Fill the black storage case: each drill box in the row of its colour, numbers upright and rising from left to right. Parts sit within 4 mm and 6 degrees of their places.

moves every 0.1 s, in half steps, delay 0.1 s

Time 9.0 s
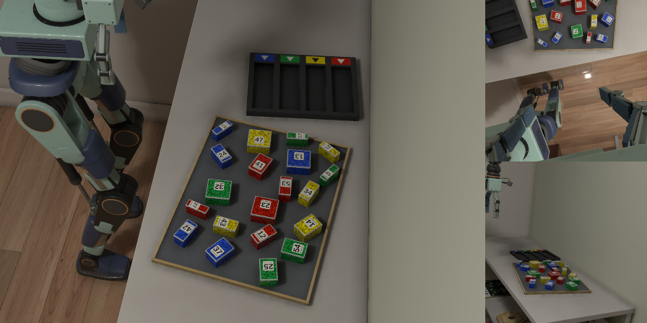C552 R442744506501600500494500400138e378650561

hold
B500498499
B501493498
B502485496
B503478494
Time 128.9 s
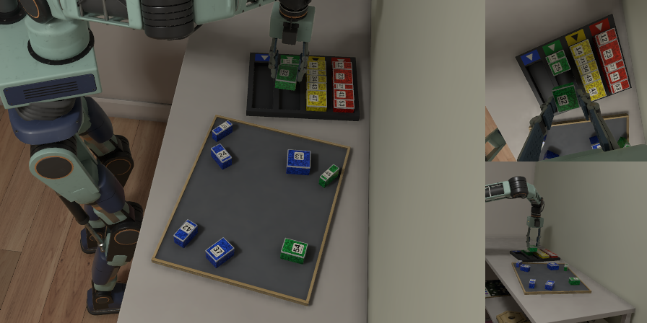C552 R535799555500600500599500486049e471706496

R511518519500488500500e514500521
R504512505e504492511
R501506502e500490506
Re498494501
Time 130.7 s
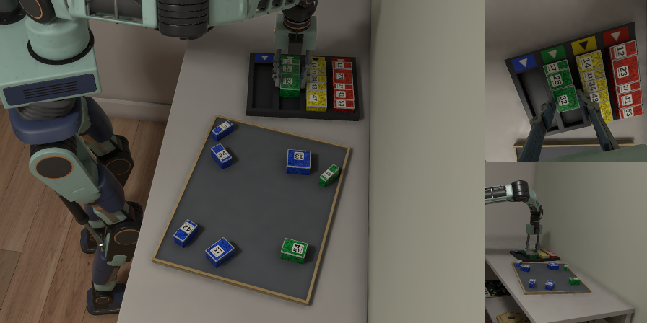C552 R537811559500600500600500494049e477711502

hold
hold
R500502500502500499510
R500502500502500499504
R500500500500500500500
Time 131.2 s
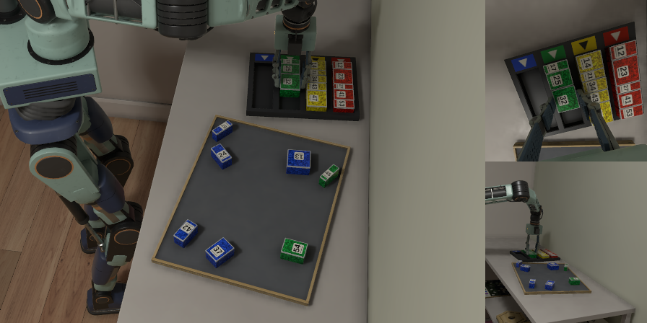C552 R537812559500600501600500494055e477711502

hold
R500492500
R500478500
R503460484500494500500
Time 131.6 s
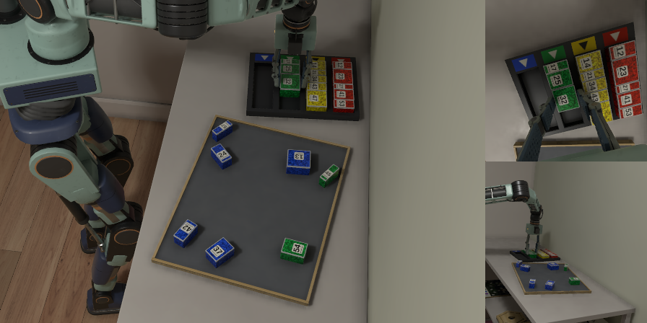C552 R537810559500600501600500494053e477711502

R510448456500486500500
R518452428500476500500
R524466409500468500500
R528482397500466500509
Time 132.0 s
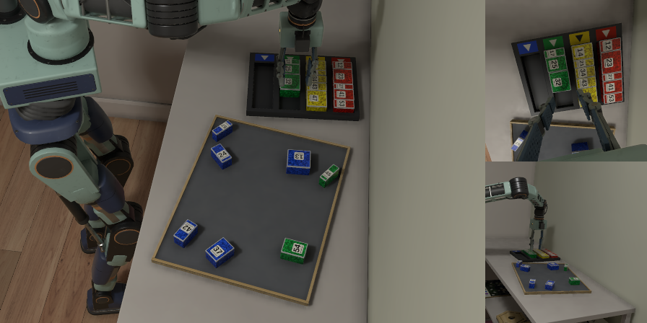C552 R540801548500600501600500508053e473707498

R527496395500466500500
R527502393500464500500e484504478
R529500393498462501500e487502486
R529498393497462499500e490514482
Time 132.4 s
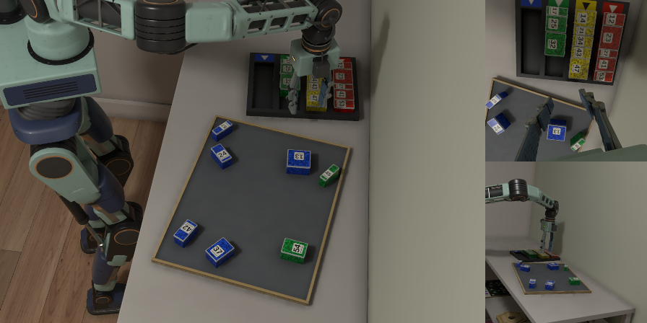C552 R546799526500600501594500533062e468709491

R527502393500464500500e493516486
R527502395500464500500e501512496
R529504395497464499500e506520498
R526508404497466499500
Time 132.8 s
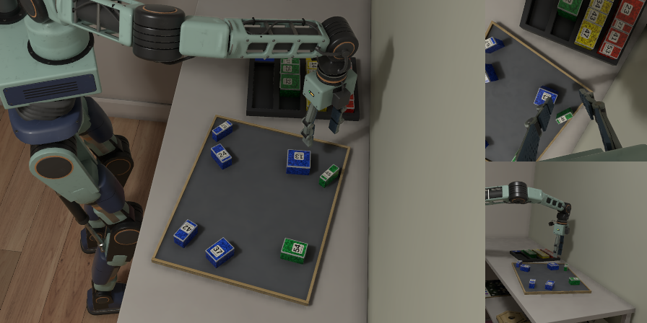C552 R552799503500600501582499557062e467712488

R521512419499472498500
R516516444499480498500
R510518467497488499500
R506514485497494499500
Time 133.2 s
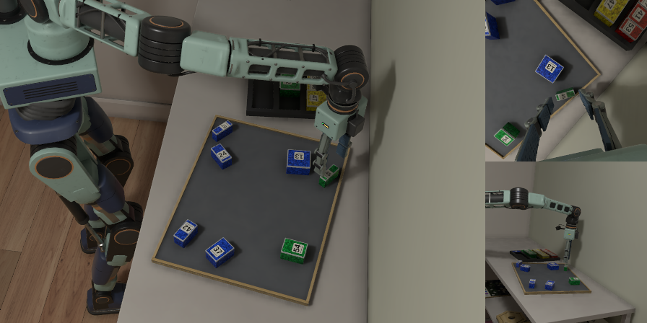C552 R557802487500600502570499571062e469719488

R502508495
R502504499
Re504492505
hold
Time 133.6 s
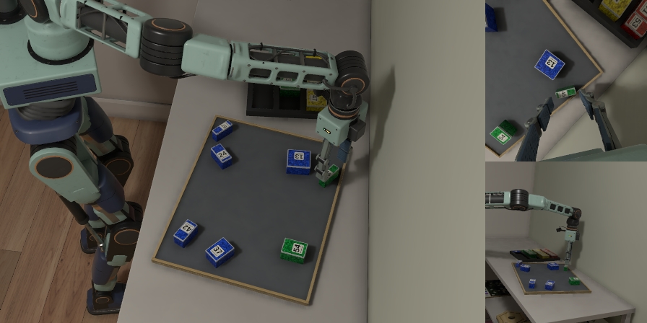C552 R557804486501600501569499572062e470721488

hold
hold
R500514500
R500524500498498501500
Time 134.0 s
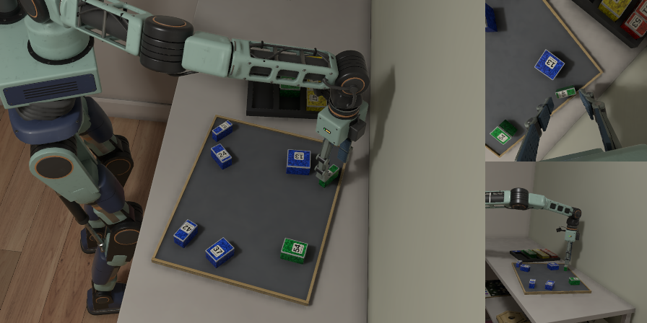C552 R557804486501600501569499572062e470720489

R498528501
R500524500500500500492
R500518500
R500510500
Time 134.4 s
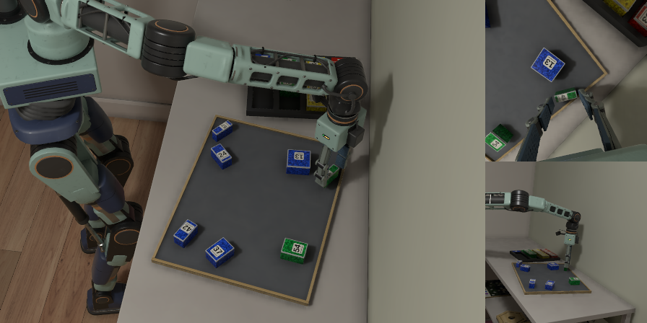C552 R557810486500600500569500573056e471722489

R500504500
hold
R500500500500500500489
hold
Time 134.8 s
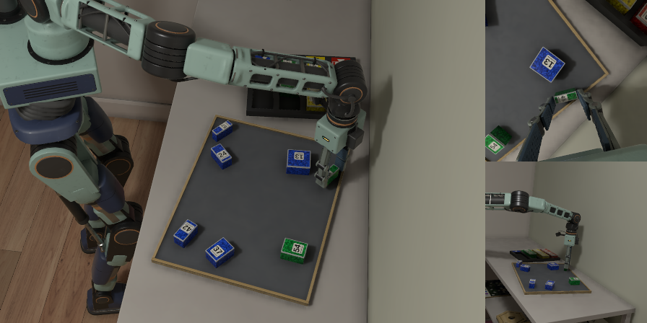C552 R557811486500600500569500573053e471723489

hold
hold
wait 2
R500486500
R501468502
